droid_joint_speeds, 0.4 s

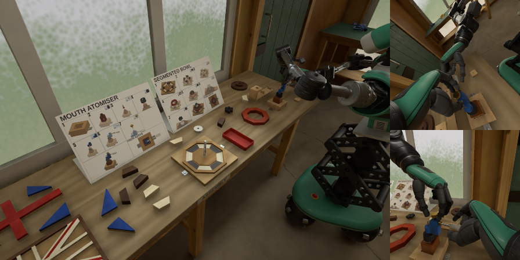R joints 80 43 -84 132 0 -58 118, 495 69 134, 34 70 -63, 91 -6 42, 15, tips 15 26 124, 15 68 126, 6 44 74, -10 40 66, -22 40 60. L joints 124 56 -102 103 127 -65 -46, 496 129 162, 0 1 -100, -6 100 1, 27, tips 15 -25 125, 24 -67 126, 6 -68 126, -10 -41 60, -22 -40 55. Torso joints 157. Base. Camera -31 1365 789, 56 -54 -63, -69 -72 1

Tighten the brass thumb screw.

[0.02, 0.00, 0.01, 0.02, 0.03, -0.02, -0.01, 0.85, 0.000, 0.000, 0.000, 0.000, 0.000, 0.000, 0.000, 0.000, 0.000, 0.000, 0.000, 0.000, 0.000, 0.000, 0.000, 0.59, 0.17, -0.46, 0.71, -1.29, 0.41, 2.62, 0.71, 0.000, 0.000, 0.000, 0.000, 0.000, 0.000, 0.000, 0.000, 0.000, 0.000, 0.003, 0.008, 0.001, 0.000, 0.007, -0.008, 0.000, 0.000, 0.000]
